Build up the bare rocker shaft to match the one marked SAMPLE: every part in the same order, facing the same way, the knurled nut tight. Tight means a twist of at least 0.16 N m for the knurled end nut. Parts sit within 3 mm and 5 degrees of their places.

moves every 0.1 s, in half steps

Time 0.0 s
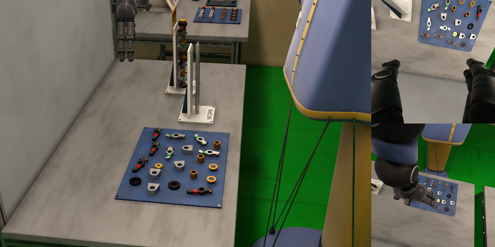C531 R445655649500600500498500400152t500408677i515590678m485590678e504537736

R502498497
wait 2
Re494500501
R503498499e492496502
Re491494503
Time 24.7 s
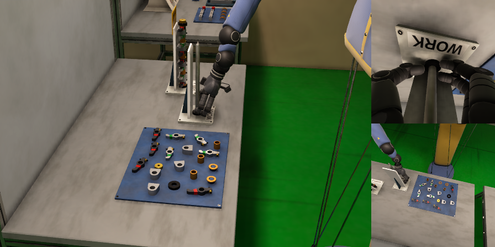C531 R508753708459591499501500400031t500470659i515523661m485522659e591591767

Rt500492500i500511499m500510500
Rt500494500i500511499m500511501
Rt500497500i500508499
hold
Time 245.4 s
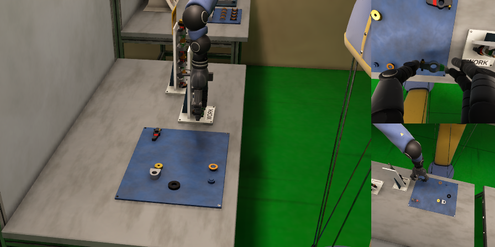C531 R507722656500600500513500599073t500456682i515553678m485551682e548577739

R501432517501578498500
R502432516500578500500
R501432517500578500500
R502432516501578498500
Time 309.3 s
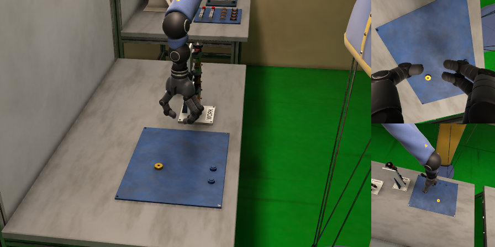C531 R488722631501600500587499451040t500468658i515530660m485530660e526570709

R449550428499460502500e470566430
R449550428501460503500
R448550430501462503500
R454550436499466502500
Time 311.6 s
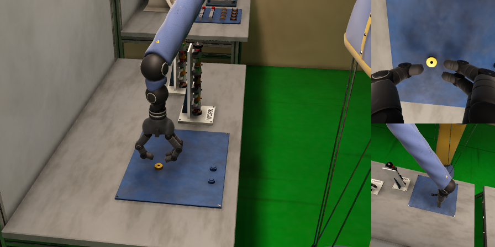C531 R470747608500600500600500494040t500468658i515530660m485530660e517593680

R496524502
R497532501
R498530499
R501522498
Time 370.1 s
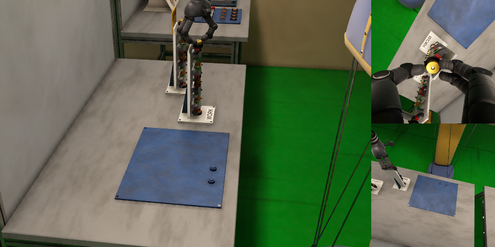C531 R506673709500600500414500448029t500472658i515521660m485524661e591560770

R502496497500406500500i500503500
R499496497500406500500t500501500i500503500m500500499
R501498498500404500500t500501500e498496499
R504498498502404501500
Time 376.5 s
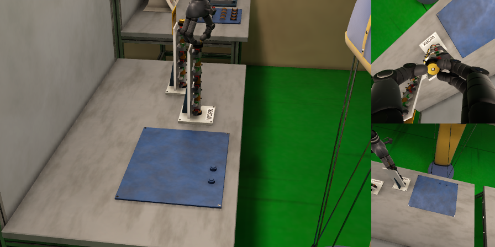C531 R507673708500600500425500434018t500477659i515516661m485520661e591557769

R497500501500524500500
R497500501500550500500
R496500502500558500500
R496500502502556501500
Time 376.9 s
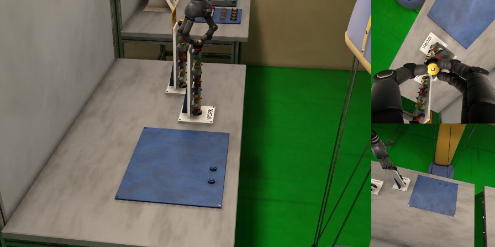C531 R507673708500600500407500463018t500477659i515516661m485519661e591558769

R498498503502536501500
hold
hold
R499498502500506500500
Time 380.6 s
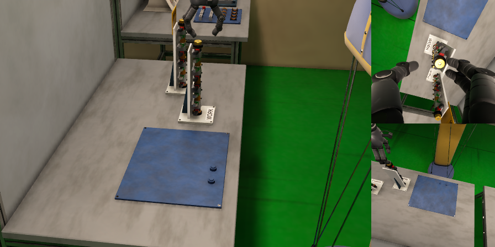C531 R514661707499600500401499485067t500454676i515543675m485543675e598550772

R585474487t500499500i500503502e558510521
R584480486t500500499e559512523
R574484486e551514517
R560484489
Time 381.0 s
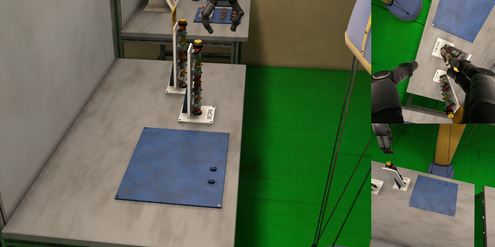C531 R531656705499600500401499485070t500453675i515546677m485545677e610552776

R547488490
R529490493
R516494494
R508496496
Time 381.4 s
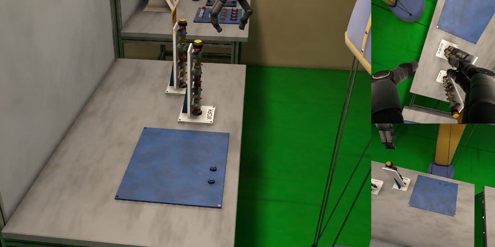C531 R538655704500600500401500485070t500453675i515546677m485545677e614553777

hold
hold
hold
hold
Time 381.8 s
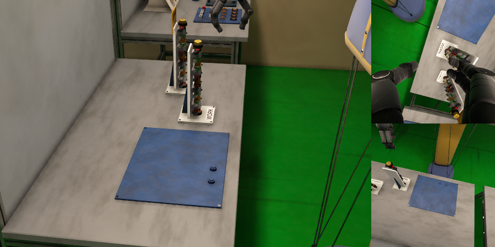C531 R539655704500600500401500485070t500453675i515546677m485545677e614553777

hold
hold
hold
hold
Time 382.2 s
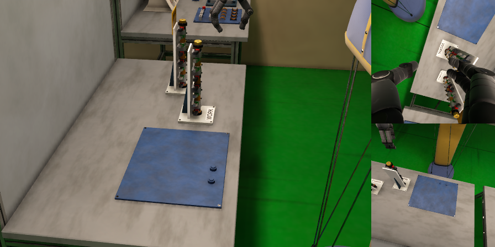C531 R539655704500600500401500485070t500453675i515546677m485545677e614553777

done
